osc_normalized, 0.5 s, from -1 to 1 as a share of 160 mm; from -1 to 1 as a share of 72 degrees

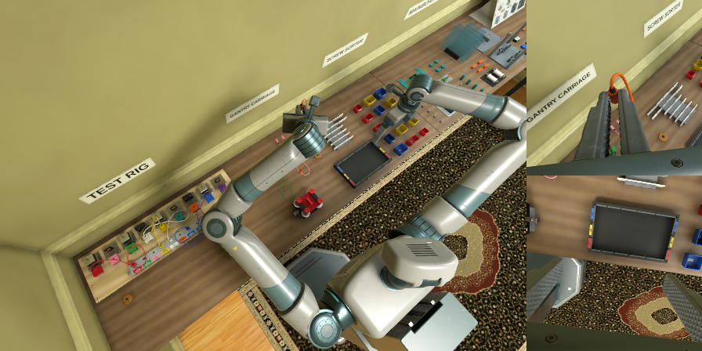R 438 -460 403, 0 0 -100, 0 -100 0, 128. L 626 -114 619, 63 -53 -57, -64 -77 0, 11. Base. Camera 245 324 1353, 32 -24 -92, -59 -81 0

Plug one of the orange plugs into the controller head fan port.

[0.000, 0.000, 0.000, 0.000, 0.000, 0.000, -1.00, 0.000, 0.000, 0.000, 0.000, 0.000, 0.000, 1.00, 0.000, 0.000, 0.000]
